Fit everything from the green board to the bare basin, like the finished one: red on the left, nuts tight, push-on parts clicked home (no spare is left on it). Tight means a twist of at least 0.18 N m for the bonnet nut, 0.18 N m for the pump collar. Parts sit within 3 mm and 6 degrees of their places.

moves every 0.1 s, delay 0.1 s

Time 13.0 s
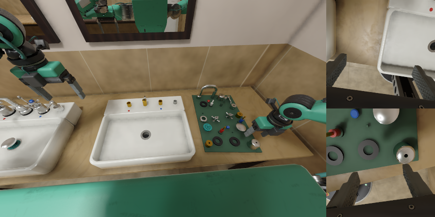C550 R612623313499600502600501498072e658525243 L410569326500600499600500507110e343544267

R499506497500501501500e506525493
R498506497499500501500e506525494
R496505499e506525496
R494505500499499501500e505524500
R494505501e504523502
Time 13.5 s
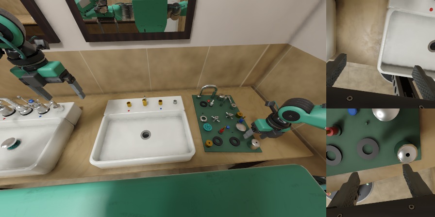C550 R611626313497600501600503498072e661537240 L410569326500600499600500507110e344544267

R494505502500498500500e503521504
R493504502500497500500e502519506
R492503503500497500500e502518507
R492502504500497500500e501516509
R493501504500497499500e502514508
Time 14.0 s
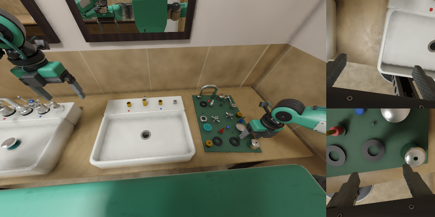C550 R607629314497600500600503502072e662547242 L410569326500600499600500507110e343544267

R494501503500497499500e500512510
R495500503500498499500e500510510
R496500503500498499500e500508509
R496499503500498499500e500506509
R497499502500498499500e501505507
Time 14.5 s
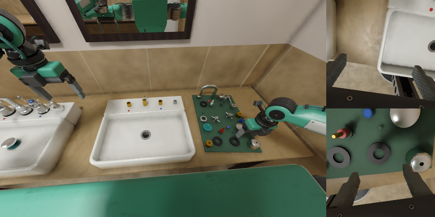C550 R605629317499600500600501507072e662551246 L410569326500600499600500507110e343544267

R498499501
hold
R499499499
hold
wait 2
R500507499
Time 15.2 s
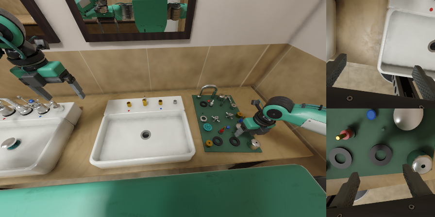C550 R604629317500600500600500508072e662552247 L410569326500600499600500507110e344544267

R500516499500499499500
R500527500
R500532500
R500527499
R500516499
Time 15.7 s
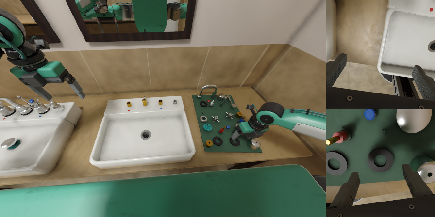C550 R604641318500600500600500509072e662554252 L410569326500600499600500507110e344544267

R500507499
hold
hold
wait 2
R499503500
R499509500
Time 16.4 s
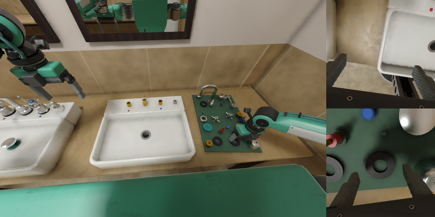C550 R604644318500600500600500509072e662554253 L410569326500600499600500507110e344544267

R500514500
R500517500
R500514500
R500509500
R500503499
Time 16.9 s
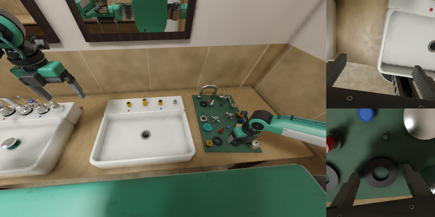C550 R604651318500600500600500509072e661557256 L410569326500600499600500507110e343544267

hold
hold
R500500499500500500460
R500500499500500500460
R500499499500500500460
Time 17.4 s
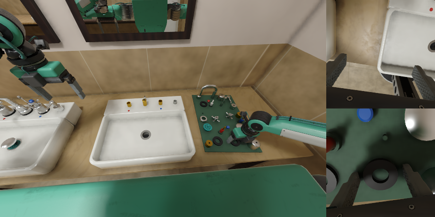C550 R604652318500600500600500509057e661557256 L410569326500600499600500507110e344544267

R500499500500500500490
R500498500500500500490
R499492499501500500490
R499486499
R499484499
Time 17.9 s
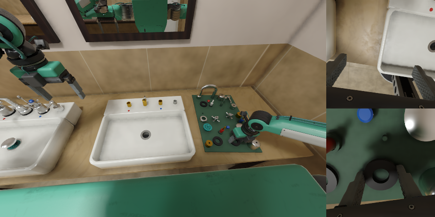C550 R604650318500600500600500509052e661556255 L410569325500600499600500507110e343544266

R500486499
R500492499
hold
hold
R500499499
hold
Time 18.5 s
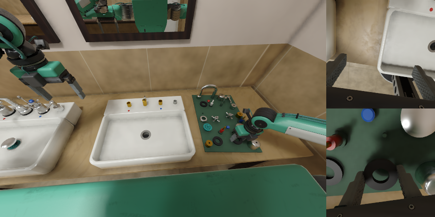C550 R604646318500600500600500509052e661555253 L410569326500600499600500507110e344544267

R499494499
R497485500
R489474504
R476466509
R463465514
